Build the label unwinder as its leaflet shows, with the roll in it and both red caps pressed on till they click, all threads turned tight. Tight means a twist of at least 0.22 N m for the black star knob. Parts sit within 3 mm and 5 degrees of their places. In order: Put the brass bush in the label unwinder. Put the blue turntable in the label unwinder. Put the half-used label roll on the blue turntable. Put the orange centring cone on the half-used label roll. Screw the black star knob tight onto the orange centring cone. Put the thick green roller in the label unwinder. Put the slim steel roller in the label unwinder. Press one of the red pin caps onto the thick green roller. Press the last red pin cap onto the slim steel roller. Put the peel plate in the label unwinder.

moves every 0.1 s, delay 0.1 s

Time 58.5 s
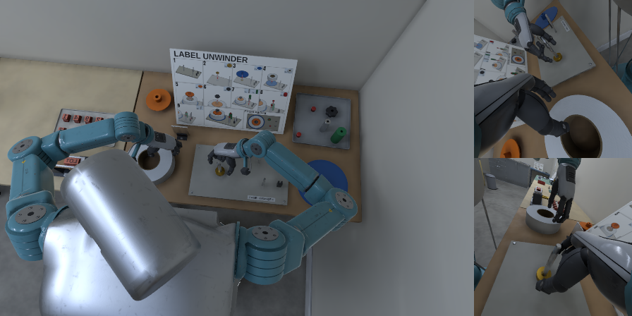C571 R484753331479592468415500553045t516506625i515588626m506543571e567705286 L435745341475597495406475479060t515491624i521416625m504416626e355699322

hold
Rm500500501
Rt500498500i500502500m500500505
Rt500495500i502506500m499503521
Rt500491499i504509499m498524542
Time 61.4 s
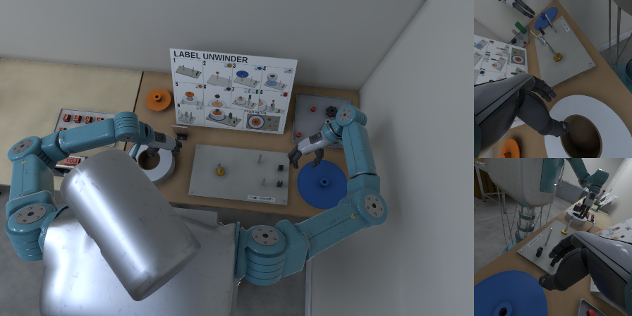C571 R560742329500593462400499497044t515517624i521576625m504576625e578688283 L435745341475597495406475479060t515491624i521416625m504416626e355699322

R539522478500490499500
R531521481500491498500
R518517489499494498500
R507511496
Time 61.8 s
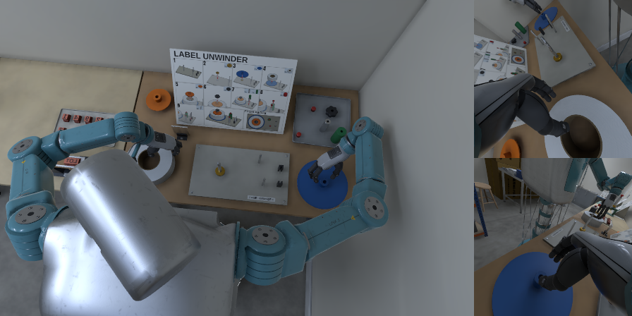C571 R578751319506593463402499482044t515517624i521576625m504576625e578689282 L435745341475597495406475479060t515491624i521416625m504416626e355699322

R501505499500499499500
R500502500
R500501500
hold
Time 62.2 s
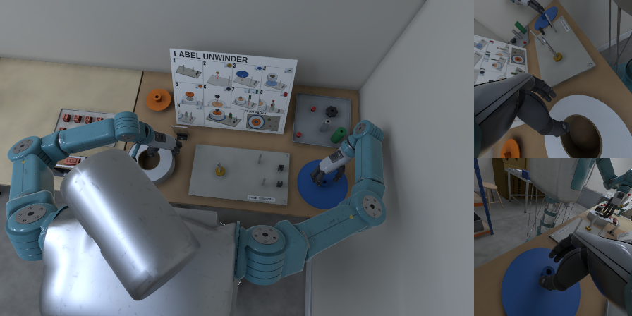C571 R579753319507593463402500481044t515517624i521576625m504576625e578690282 L435745341475597495406474479060t515491624i521416625m504416626e355699322

hold
hold
R500504501
R500509502
R500514502
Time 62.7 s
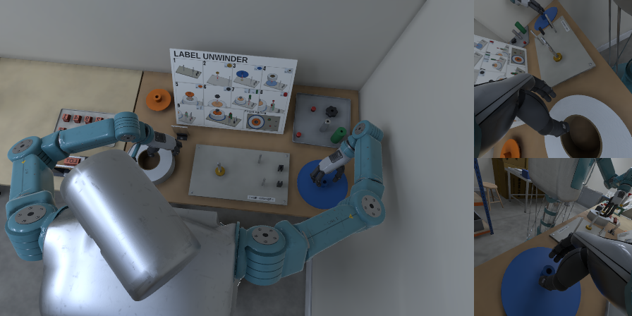C571 R579755319507593463402500481044t515517624i521576625m504576625e578690282 L435745341475597495406475479060t515491624i521416625m504416626e355699322

R500516501
R500513500
R500508500
R500503500
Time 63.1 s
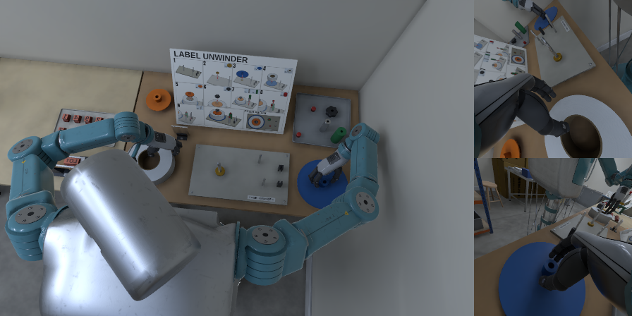C571 R579761319507593463402500481044t515517624i521576625m504576625e575693285 L435745341475597495406474479060t515491624i521416625m504416626e355699322

hold
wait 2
Rt500505500i500495500m500495500
hold
Rt500505500i500495500m500495500
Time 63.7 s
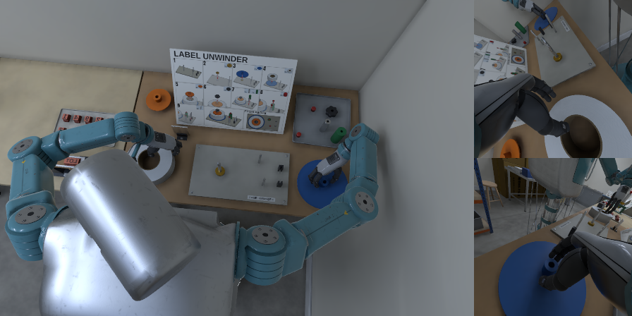C571 R579761319507593463402500481043t515518624i521575625m504575625e575693285 L435745341475597495406475479060t515491624i521416625m504416626e355699322

Rt500504500i500495500m500495500
Rt500504500i500495500m500495500
Rt500504500i500495500m500495500
Rt500504500i500495500m500498500
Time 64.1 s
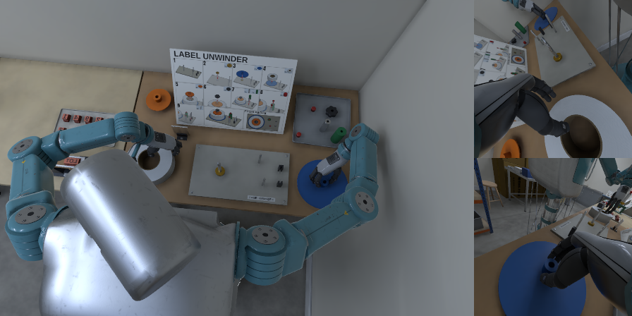C571 R579761319507593463402500481030t515524624i521568625m504569625e575693285 L435745341475597495406474479060t515491624i521416625m504416626e355699322

Rt500504500i500495500m500501500
Rt500501500i500499500m500499500
Rt501512497i500493498m500495499
Rt502521493i499486495m500492497
Rt501514496i500491497m500495498
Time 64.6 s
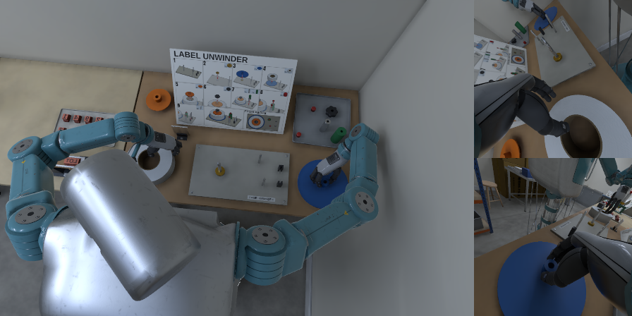C571 R579761319507593463402500481024t515526624i521565626m504566625e575693285 L435745341475597495406475479060t515491624i521416625m504416626e355699322

R500494500500501500500t501516495i499489496m500495498e504494498
R499482500500502500500t502519494i499488496m501494498
R493469501500505500500t502520494i499487496m501493498
R483459501500509501500t502521494i500486496m501492498
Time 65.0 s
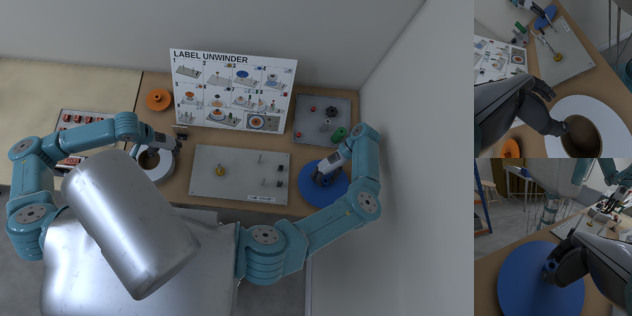C571 R579758319507593463402500482022t516528624i521564625m504566625e577691284 L435745341475597495406474479060t515491624i521416625m504416626e355699322

R472456502500512501500t502523492i500485495m500491497
R462461503500513500500t502526491i499483494m500490496
R454469504500513500500t502528489i498482493m501489496
R450475505500513501500t502529488i498481492
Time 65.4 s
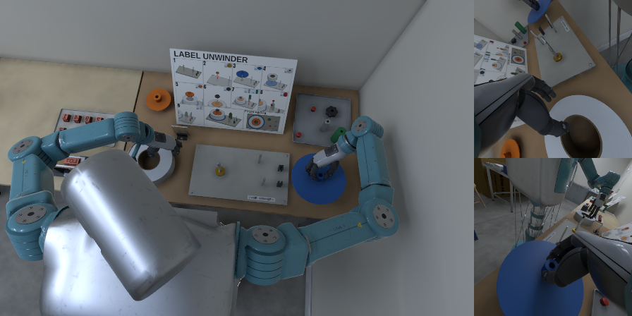C571 R567741320502593463400501497021t516529624i522563625m503565625e582684275 L435745341475597495406475479060t515491624i521416625m504416626e355699322

R448479505499513502500e504491492
R447482505500513502500
R446485506500513501500
R445488506500513501500
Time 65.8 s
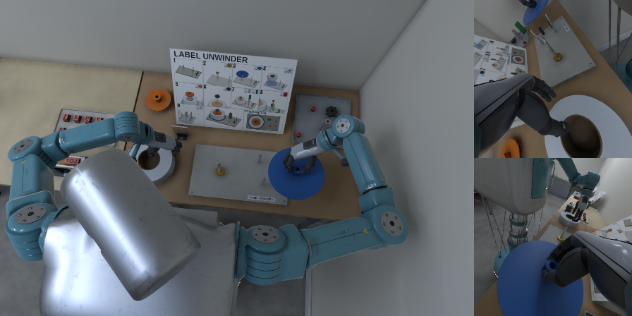C571 R543731322494593463402501518020t516529624i520563625m504565625e584680271 L435745341475597495406474479060t515491624i521416625m504416626e355699322

R445490507500513501500
R444492507500513501500
R444493507501513501500
R444494507501513501500
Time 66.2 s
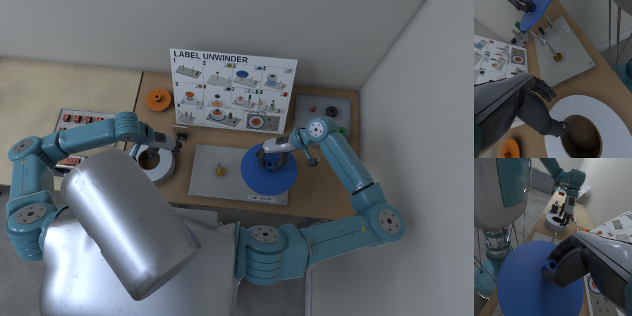C571 R522727325488593464406501533020t516529624i520563625m504565625e583682273 L435745341475597495406474479060t515491624i521416625m504416626e355699322

R444495508500513501500i500481493m500488495
R443497508500513501500e486515525
R447499508501512501500e484514526
R455502508501511501500
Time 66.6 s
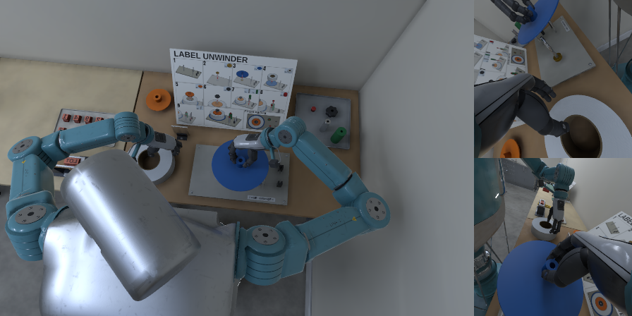C571 R499725328482593467413501550019t516530624i522562625m504565625e578688282 L435745341475597495406474479060t515491624i521416625m504416626e355699322

R467504506501508501500
R482505504
R494504502501502500500
R499503501500501500500
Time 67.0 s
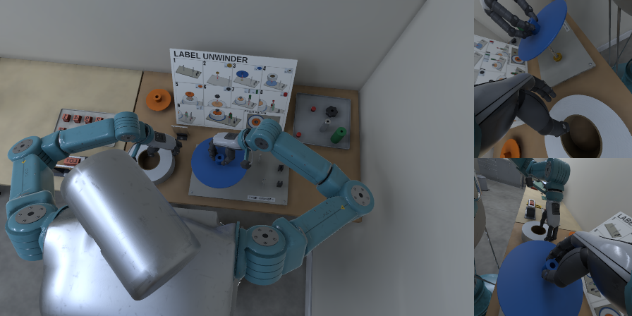C571 R485727330478593470419500559019t516530623i522562625m503565625e573693289 L435745341475597495406474479060t515491624i521416625m504416626e355699322

hold
hold
hold
hold
R499501499504500499500
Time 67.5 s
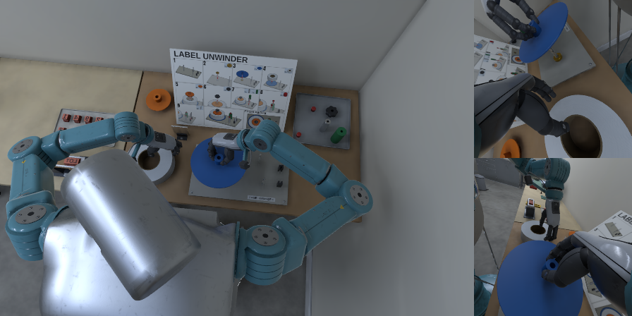C571 R484728330478593470420500560019t516530623i522562625m503565625e572694289 L435745341475597495406475479060t515491624i521416625m504416626e355699322

R499502499508500497500
R499503498509500497500
R499503498506500497500
R499505499503500498500
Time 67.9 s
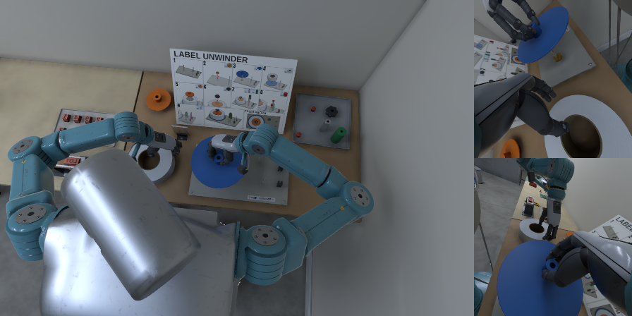C571 R484729330481596479420497560019t516530623i522562625m503565625e573694288 L435745341475597495406475479060t515491624i521416625m504416626e355699322

R499508500
R500512500
R500517500 L500501500
R500527500 L500505500
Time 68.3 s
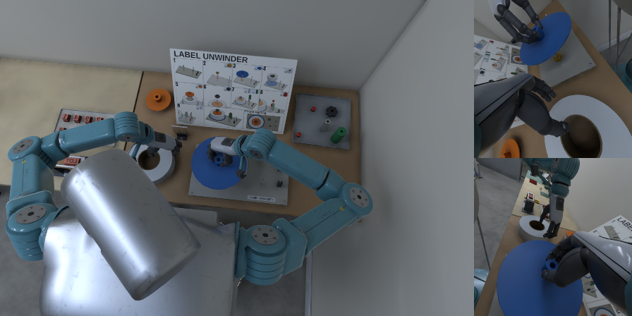C571 R484732330482596481420497560019t516530623i522562625m503565625e573695287 L435745341475597495406474479060t515491624i521416625m504416626e355699322

R500535500 L499511500
R501539500 L499519500
R501538500t501528489m501487494 L500525500
R501529501 L500527500
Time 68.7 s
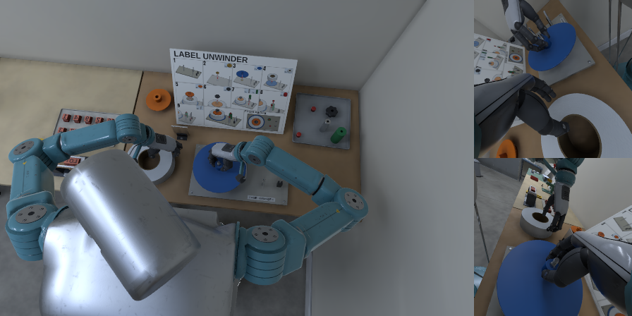C571 R484746330482596480420497560019t516530623i523562625m503565625e571700284 L434749341475597495406474479060t515491624i521416625m504416626e355701321

R501517501 L500525501
R501509500 L500517500
R501505500 L500509500
R501502501
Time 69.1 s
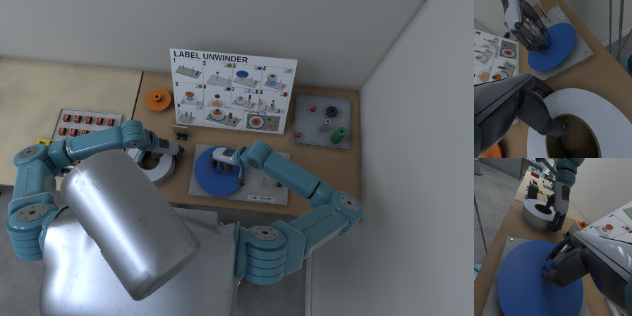C571 R484755330482596481420497560019t516530624i523562625m503565625e570704283 L434759341475597495406474479060t515491624i521416625m504416626e355704319

hold
hold
R500500500
hold
hold
